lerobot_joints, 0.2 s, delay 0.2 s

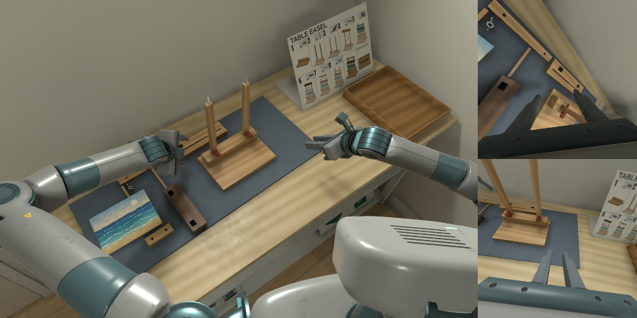R joints 52 45 -62 120 -140 67 -141, 653 -142 170, 60 34 -72, 50 -86 1, 26. L joints 89 56 -112 109 -127 41 -32, 687 282 136, 54 -23 -81, 80 -17 58, 83. Torso joints 775. Base. Camera 9 172 1061, 56 -6 -82, -12 -99 -1
{"right_j1.pos": 51.5, "right_j2.pos": 45.1, "right_j3.pos": -61.6, "right_j4.pos": 120.5, "right_j5.pos": -139.9, "right_j6.pos": 66.8, "right_j7.pos": -141.4, "right_grip.pos": 21, "left_j1.pos": 89.0, "left_j2.pos": 55.7, "left_j3.pos": -111.6, "left_j4.pos": 108.7, "left_j5.pos": -126.6, "left_j6.pos": 40.9, "left_j7.pos": -32.1, "left_grip.pos": 65, "t1.pos": 774.9, "forward.pos": 0.0, "left.pos": 0.0, "turn_left.pos": 0.0}

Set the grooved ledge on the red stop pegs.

{"right_j1.pos": 51.7, "right_j2.pos": 45.1, "right_j3.pos": -61.6, "right_j4.pos": 120.5, "right_j5.pos": -139.8, "right_j6.pos": 67.0, "right_j7.pos": -141.4, "right_grip.pos": 21, "left_j1.pos": 78.9, "left_j2.pos": 55.5, "left_j3.pos": -98.3, "left_j4.pos": 86.9, "left_j5.pos": -80.9, "left_j6.pos": 29.7, "left_j7.pos": -60.6, "left_grip.pos": 65, "t1.pos": 773.6, "forward.pos": 0.0, "left.pos": 0.0, "turn_left.pos": 0.0}
